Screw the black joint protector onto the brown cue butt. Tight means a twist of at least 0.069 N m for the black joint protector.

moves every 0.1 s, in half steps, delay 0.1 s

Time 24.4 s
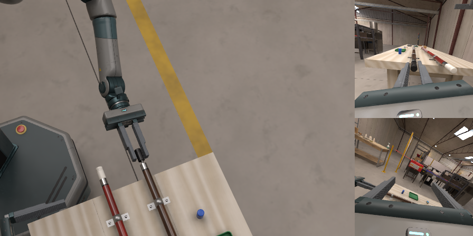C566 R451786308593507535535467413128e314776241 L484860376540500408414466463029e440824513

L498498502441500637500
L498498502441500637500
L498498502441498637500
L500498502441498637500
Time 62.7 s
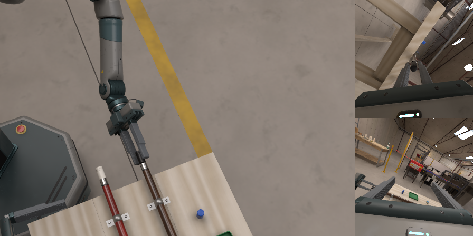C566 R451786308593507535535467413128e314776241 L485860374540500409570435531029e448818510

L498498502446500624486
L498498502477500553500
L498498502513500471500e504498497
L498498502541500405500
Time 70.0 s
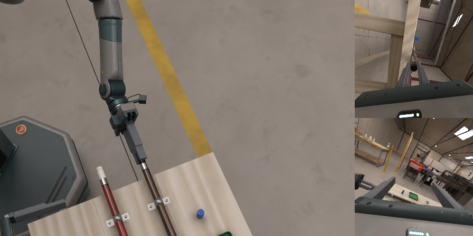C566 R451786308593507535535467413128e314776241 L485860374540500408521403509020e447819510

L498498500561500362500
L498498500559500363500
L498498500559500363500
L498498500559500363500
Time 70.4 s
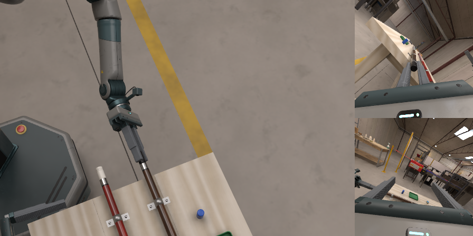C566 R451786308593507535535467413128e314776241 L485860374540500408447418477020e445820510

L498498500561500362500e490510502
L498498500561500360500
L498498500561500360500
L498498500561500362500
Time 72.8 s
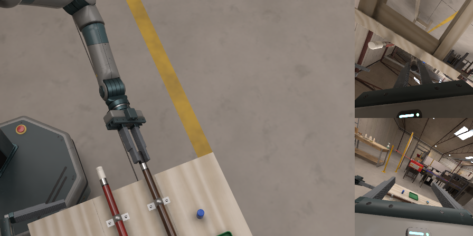C566 R451786308593507535535467413128e314776241 L485860374541501409565570529029e425836510

L498500502441500637500
L498500502441500637500
L498498502441500637500
L498498502441500637500
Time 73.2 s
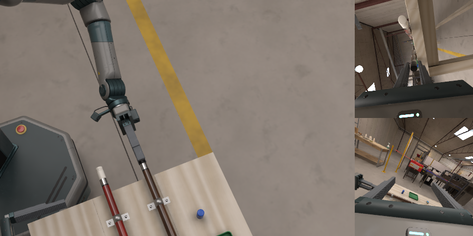C566 R451786308593507535535467413128e315776241 L485860374540501408496600499029e433831512

L498498502441500637500
L498498500439500638500
L498498500439500638500
L498498500439500638500
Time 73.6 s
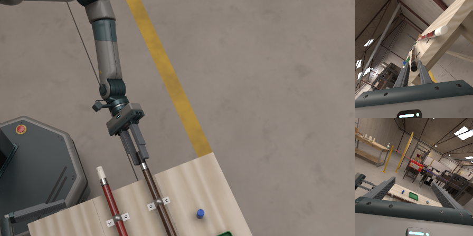C566 R451786308593507535535467413128e314776241 L485860374540501408430564470029e439826512

L498498502441500637500
L498498502441500637500
L500498502439500638500
L500498502439500638500
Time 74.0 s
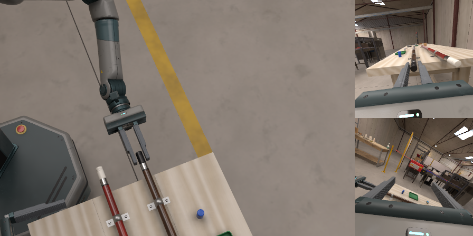C566 R451786308593507535535467413128e314776241 L485860374540500408409486461029e442823511

L498498500439500638500
L498498502441500637500e519486492
L498498502441500637500
L500498502441500637500
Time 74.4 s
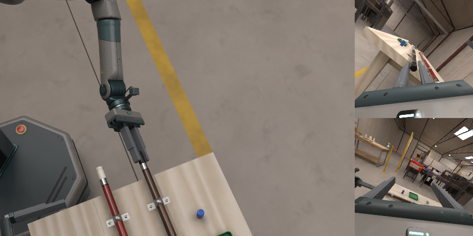C566 R451786308593507535535467413128e314776241 L485860374540500408448417478029e445821510

L500498500441498637500
L498500500441500639500
L498498500439500640500
L498498502439500638500
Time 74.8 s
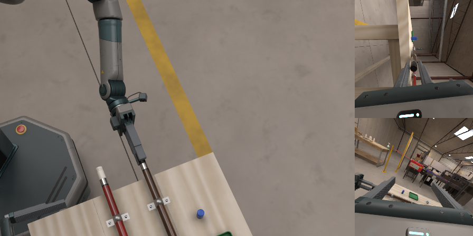C566 R451786308593507535535467413128e314776241 L485860374540500408522403509029e447819510

L498498502439498638500e511492494
L498498502441500637500
L498498500441500637500
L498500500446500624486
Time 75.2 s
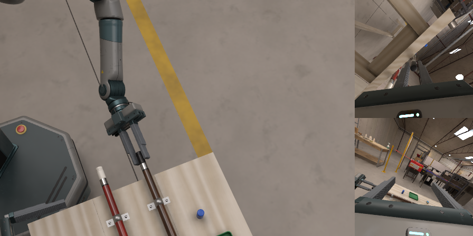C566 R451786308593507535535467413128e314776241 L485860374541500409580453536029e448818509

L498498500476500555500
L498498502510500476500
L500498502538500411500
L500498500551500382494e498504498
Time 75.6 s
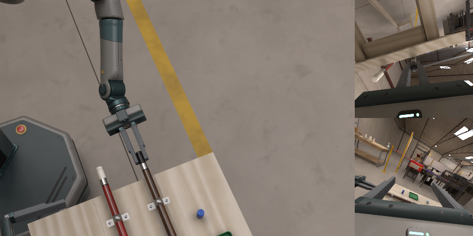C566 R451786308593507535535467413128e314776241 L485860374541500409589479540020e449818509

L500498500555500373500
L500498502557500371500
L500498500557500371500
L498498502557500369500
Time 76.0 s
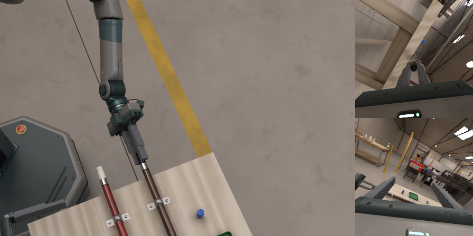C566 R451786308593507535535467413128e314776241 L485860374540500409552418523020e448819509

L498498502557500369500e496506499
L498498502557500369500
L498498500557500369500
L498498500557500371500
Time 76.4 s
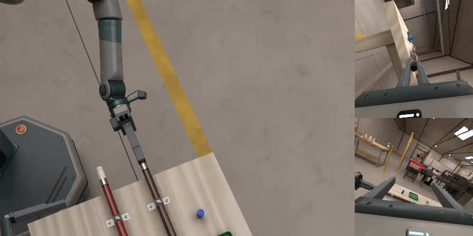C566 R451786308593507535535467413128e314776241 L485860374540500408483402493020e447820510

L498498500557500371500
L498498500557500371500
L498498500557500369500
L498498500557500369500e490508502
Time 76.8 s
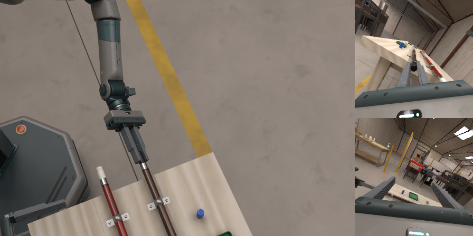C566 R451786308593507535535467413128e314776241 L485860374540500408424443467020e445821510

L498498502557500369500
L498498502557500371500
L498498500557500371500
L498498500557500371500
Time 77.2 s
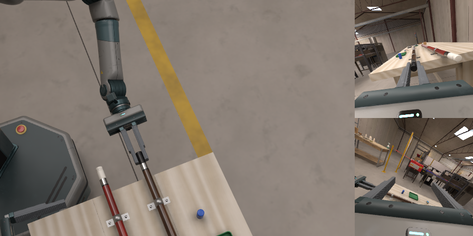C566 R451786308593507535535467413128e314776241 L485860374540500408410519461020e443823511

L498498500557500369500
L498498500557500369500
L498498500557500369500
L498498500555500373500e472522501
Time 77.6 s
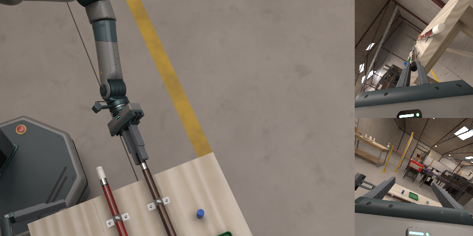C566 R451786308593507535535467413128e314776241 L485860374540500408448583478020e439826511

L498498500550500387500
L498498502543500404500
L498498502537500418500
L498498502534500422500
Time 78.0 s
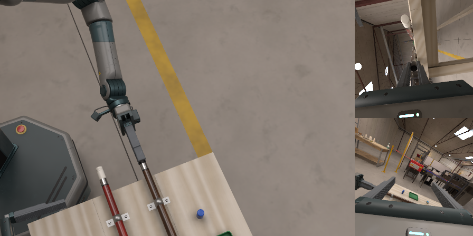C566 R451786308593507535535467413128e314776241 L485860374540500408507600503020e434829511

L498498502535500424500
L498498500533498425500
L498498500533498427500
L498498500531500429500e460532491
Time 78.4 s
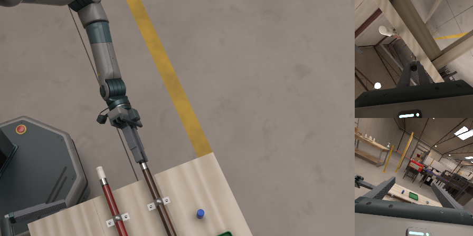C566 R451786308593507535535467413128e314776241 L485860374540500408547586521020e430832511

L498498502523500449500
hold
L500498502506498489500
hold
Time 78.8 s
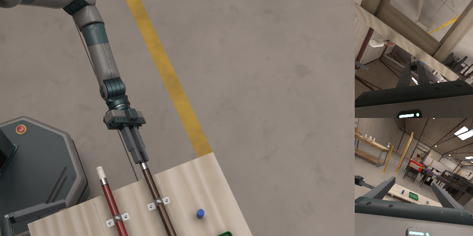C566 R451786308593507535535467413128e314776241 L485860374540501408567568530020e425836510

hold
hold
hold
L498498502500500498520
hold
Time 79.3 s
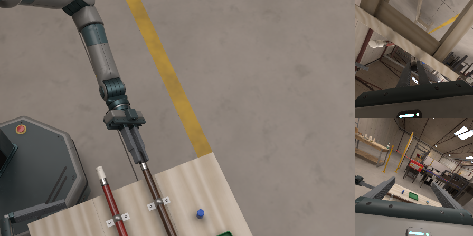C566 R451786308593507535535467413128e314776241 L485860374540501408568567530020e424837510

hold
hold
L494496513499500504520
L485492537496500513500
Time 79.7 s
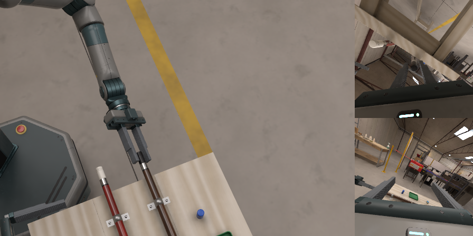C566 R451786308593507535535467413128e315776241 L485860374540500408568566530040e425837510

L470482567492500522500
L457470596486500533500
L454464600484500536500
L460460589486500531500
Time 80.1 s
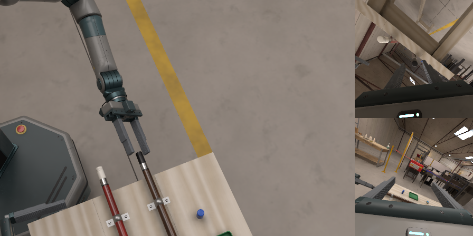C566 R451786308593507535535467413128e315776241 L482858382540501408561574528060e422832518

L471466562488500523500
hold
hold
L497496505
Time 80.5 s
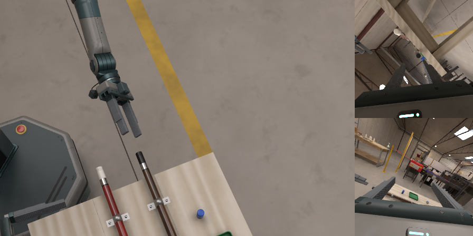C566 R450785308593507535535467413128e314776241 L477853394540501408549584523060e420823530

hold
hold
hold
hold
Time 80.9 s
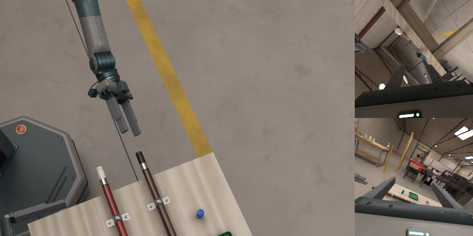C566 R451786308593507535535467413128e315776241 L476852394540501408549584522060e420822530

hold
hold
hold
hold
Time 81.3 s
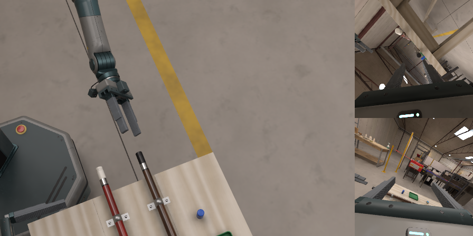C566 R451786308593507535535467413128e315776241 L476852394540501408549584522060e420822530

hold
hold
hold
hold
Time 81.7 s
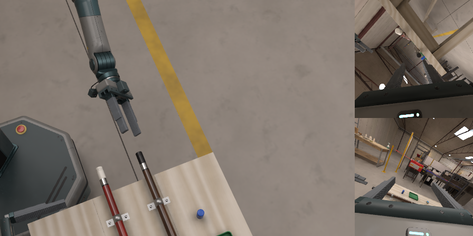C566 R451786308593507535535467413128e315776241 L476852394540501408549584522060e420822530

done
